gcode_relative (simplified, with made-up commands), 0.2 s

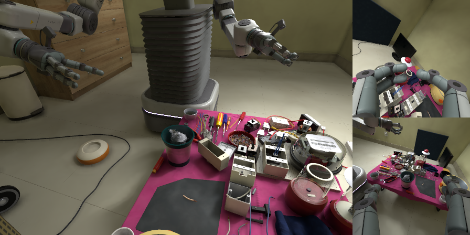R 700 -53 583, -18 89 -41, 93 29 21, 126, tips 0 -75 146, 12 74 147, -12 74 147. L 451 493 594, 76 62 -20, 61 -58 54, 16, tips 0 18 129, 12 -15 130, -12 -15 130. Camera 1080 348 750, -79 -29 -55, -32 95 -4

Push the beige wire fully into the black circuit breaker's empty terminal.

T2 G91 G1 X26.2 Y-4.2 Z-24.9 A-15.5 B-9.1 C7.2 S17.1
